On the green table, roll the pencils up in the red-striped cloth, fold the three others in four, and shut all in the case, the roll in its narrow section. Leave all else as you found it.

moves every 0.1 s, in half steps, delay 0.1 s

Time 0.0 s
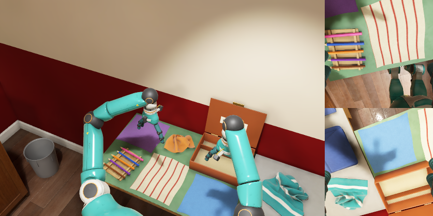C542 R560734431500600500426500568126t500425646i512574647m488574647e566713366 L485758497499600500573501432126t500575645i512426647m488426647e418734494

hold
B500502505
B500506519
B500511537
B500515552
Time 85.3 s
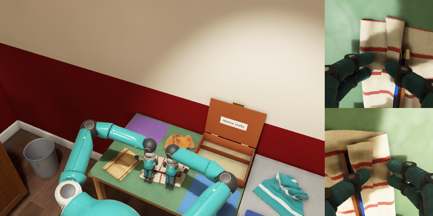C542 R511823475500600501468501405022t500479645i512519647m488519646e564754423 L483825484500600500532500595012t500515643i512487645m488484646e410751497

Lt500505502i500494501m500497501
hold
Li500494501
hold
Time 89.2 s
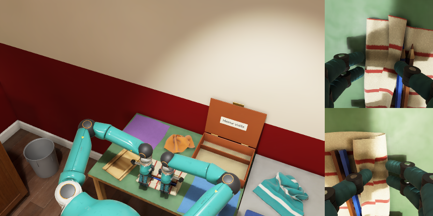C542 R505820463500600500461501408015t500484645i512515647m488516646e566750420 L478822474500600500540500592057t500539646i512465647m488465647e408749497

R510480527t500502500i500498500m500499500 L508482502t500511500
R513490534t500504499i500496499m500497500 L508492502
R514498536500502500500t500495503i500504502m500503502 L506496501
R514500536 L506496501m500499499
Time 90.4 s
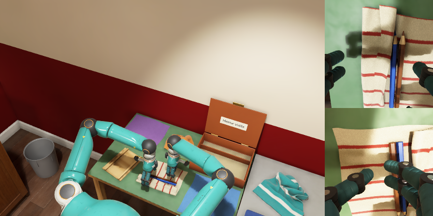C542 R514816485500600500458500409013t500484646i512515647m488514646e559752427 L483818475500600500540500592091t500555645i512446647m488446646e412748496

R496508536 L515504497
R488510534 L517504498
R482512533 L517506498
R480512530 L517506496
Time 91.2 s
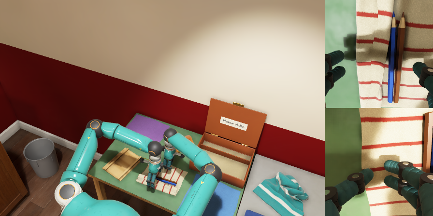C542 R508820499500600500458500409013t500484646i512515647m488514646e548757437 L490820473500600500540500592091t500555645i512446647m488446646e420748495

R491506512 L509504498
hold
R498502501
hold
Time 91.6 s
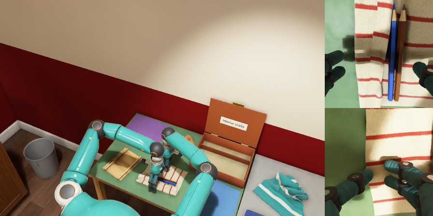C542 R507821501500600500458500409013t500484646i512515647m488514646e546758438 L492820473500600500540500592091t500555645i512446647m488446646e421749495

hold
R500502500500502500500 L500504500
R500506500 L500508500
R500512500 L500514500
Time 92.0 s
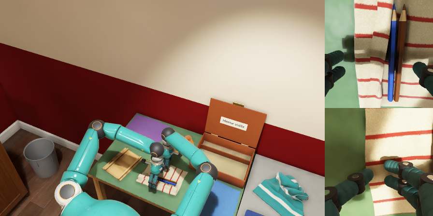C542 R506822501500600500457500410013t500484646i512515647m488514646e546758439 L492821473500600500540500592091t500555645i512446647m488446646e421749495

R500516500 L498518500
R500516500e500502500 L498520500
R500516500 L500518500
R500510500 L500514500
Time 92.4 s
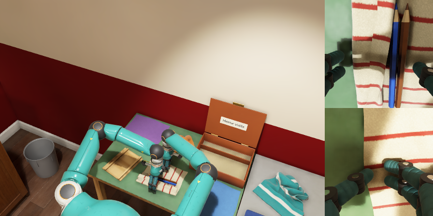C542 R506825502500600500457500410013t500484646i512515647m488514646e546759439 L491825473500600500540500592091t500555645i512446647m488446646e421751495

R500508500 L500510500
hold
hold
hold
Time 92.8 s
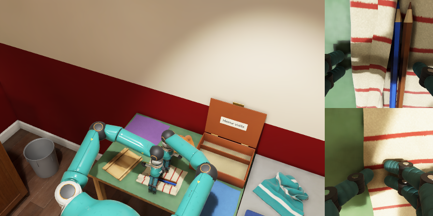C542 R506825502500600500457501410013t500484645i512515647m488515646e546759439 L491826473500600500540500592091t500555645i512446647m488446646e421752495

Rt500499500 Lt500491500i500507499m500509500
Lt500487500i500511499m500513500
Li500511500m500513500
Li500506500m500506500
Ri500501500 Lt500497500i500506500m500505500
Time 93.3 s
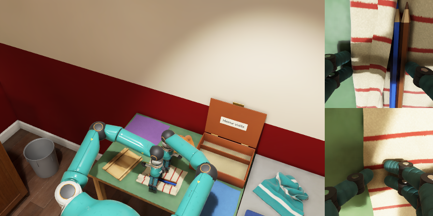C542 R506825502500600500457500410013t500484645i512515647m488514646e546759439 L491826473500600500540500592068t500543645i512457646m488459646e421752495

Lt500497500i500505500
Lt500502500i500505500m500506500
Lt500497500i500508500m500508500
Rt500499501m500501501 Lt500496500i500507500m500509500
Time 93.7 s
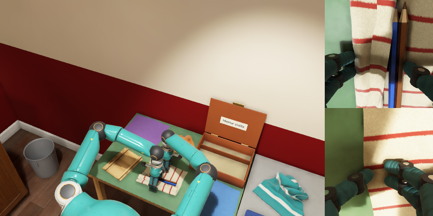C542 R506825502500600500457501410013t500484645i512515646m488514646e546759439 L491826473500600500540500592061t500542646i512463646m488464646e421752495

Lt500494499i500507499m500508499
Lt500499500i500496500m500495500
L498502500
L499502498
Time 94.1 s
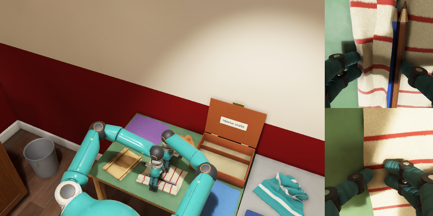C542 R506825502500600501457501410013t500484645i512515646m488515647e546759439 L491826473500600500540500592056t500539645i512464646m488465646e421752495

L499500498m500497500
Rm500502500 L499500498i500499500
L499500498
L499500498
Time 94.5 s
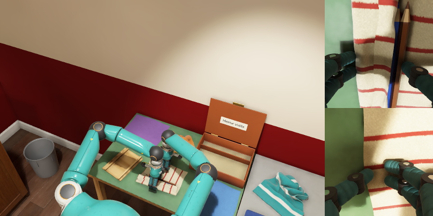C542 R506825502500600501457501410014t500484645i512515646m488515646e546759439 L491826472500600500540500592060t500539646i512462646m488462646e421752495

Rt500498501 L499500498
L500500498
Ri500500501 L500500498
hold
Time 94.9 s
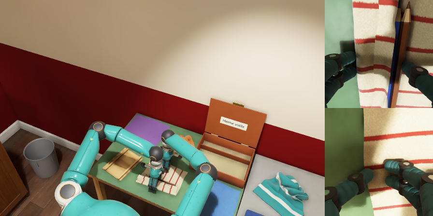C542 R506825502500600501457501410014t500484645i512515646m488516646e546759439 L491826472500600500540500592060t500539646i512462646m488462646e421752495

Rm500500501
hold
Rm500499500
Lt500499500
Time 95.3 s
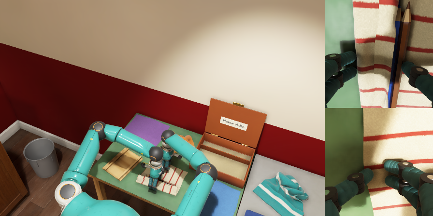C542 R506825502500600500457501410014t500484646i512515647m488515647e546759439 L491826472500600500540500592060t500539646i512462646m488462646e421752495

hold
Rt500498500i500501500
L500502500t500500499i500508500m500508500
L500504500t500498500i500501500m500501500
Lt500493500i500504500m500504500
L500504500t500492500i500503500m500503500
Ri500501500 L500504500
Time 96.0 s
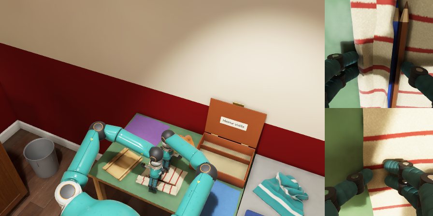C542 R506825502500600500457500410014t500484645i512515646m488515646e546759439 L491827472500600500540500592053t500536645i512465646m488466646e421752495

L499502498t500494499i500505499m500505499
L499502498t500495499i500505499m500505499
L499500498t500495499i500505499m500505499
L499500498t500496500i500504500m500504500
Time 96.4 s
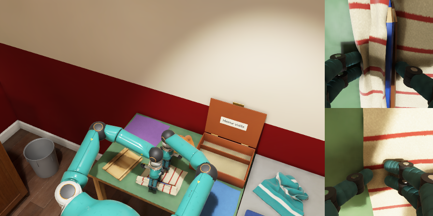C542 R506825502500600500457500410014t500484645i512515646m488515646e546759439 L490827471500600500540500592041t500529645i512470646m488471646e421752495

Rt500499501 L499500496t500496500i500504500m500503500
L499500496m500503500
L499500498t500497500i500504500m500503500
L499500498t500496500i500504500m500503500
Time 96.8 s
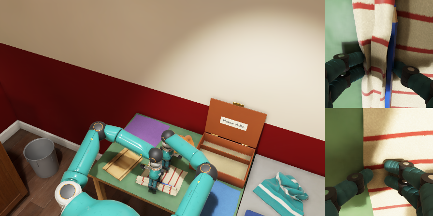C542 R506825502500600500457501410014t500484645i512515646m488515646e546759439 L490827470500600500540500592034t500526645i512474646m488474646e421752495

Ri500501501m500501501 Lm500503500
Rt500498501 Lt500503501i500499501m500499501
Li500498501m500498501
Lt500505501
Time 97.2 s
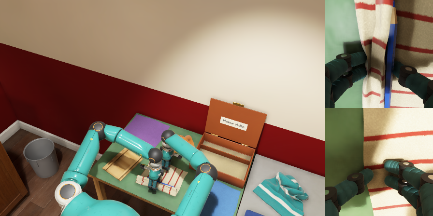C542 R506825502500600501457501410014t500484646i512515647m488515647e546759439 L490827470500600500540500592032t500525645i512475646m488476646e421752495

Lt500502500
hold
Lt500499500
hold
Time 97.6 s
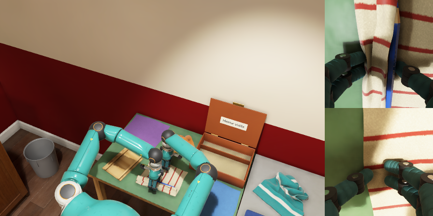C542 R506825502500600500457501410014t500484646i512515647m488515647e546759439 L490827470500600500540500592036t500528646i512474647m488474647e421752495

hold
hold
hold
hold
